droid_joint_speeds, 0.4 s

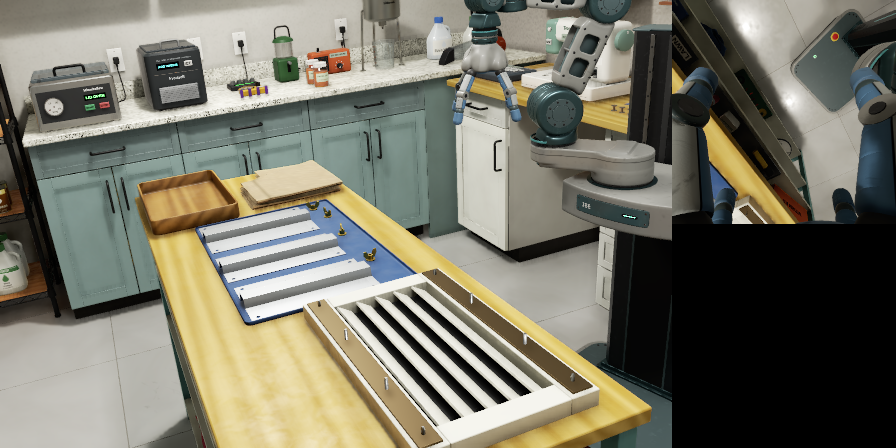R joints 70 -32 -31 121 -25 90 -103, 271 -238 270, 0 0 -100, 0 100 0, 160, tips 0 -93 158, 93 0 158, 0 93 158, -93 0 158. Torso joints 581. Base. Camera 1483 843 650, -53 -76 -37, -80 60 -9

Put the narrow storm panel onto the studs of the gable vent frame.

[0.03, -0.03, 0.00, 0.00, -0.02, 0.00, 0.02, 0.00, 0.000, 0.000, 0.000, 0.000, 0.000, 0.000, 0.000, 0.000, 0.000, 0.000, 0.000, 0.000, 0.000, 0.186, -0.001, -0.040]
